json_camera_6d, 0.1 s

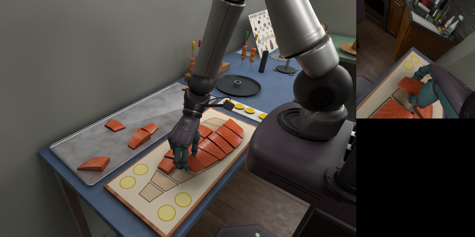R 33 128 699, 8 85 52, -55 47 -69, 40, tips 15 20 124, 24 74 125, 7 76 126, -10 41 61, -22 39 56. Base. Camera 571, 2 -82 -57
{"arm": {"position": [0.033, 0.128, 0.699], "rotation": [0.832, 0.232, -0.504, -0.550, 0.468, -0.692], "gripper": 0.040, "thumb": [0.015, 0.020, 0.124], "index": [0.024, 0.074, 0.125], "middle": [0.007, 0.076, 0.126], "ring": [-0.010, 0.041, 0.061], "little": [-0.022, 0.039, 0.056]}, "base": [0.000, 0.000, 0.000]}

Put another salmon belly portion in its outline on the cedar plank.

{"arm": {"position": [0.032, 0.131, 0.702], "rotation": [0.827, 0.236, -0.510, -0.557, 0.466, -0.687], "gripper": 0.025, "thumb": [0.015, 0.023, 0.124], "index": [0.024, 0.073, 0.124], "middle": [0.007, 0.073, 0.124], "ring": [-0.010, 0.041, 0.061], "little": [-0.021, 0.040, 0.056]}, "base": [0.000, 0.000, 0.000]}
